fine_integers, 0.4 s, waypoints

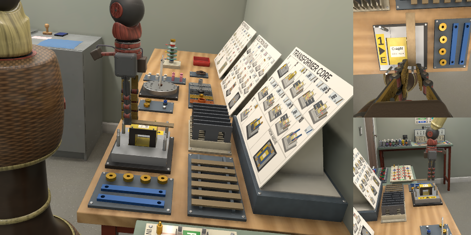R 337 -370 130, 4 -1 -100, -42 -91 0, 19. Base. Camera 113 -1156 498, 39 83 -41, 92 -39 9
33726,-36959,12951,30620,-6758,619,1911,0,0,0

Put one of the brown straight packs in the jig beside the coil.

31387,-36224,11549,30617,-6754,499,41,11,11,1
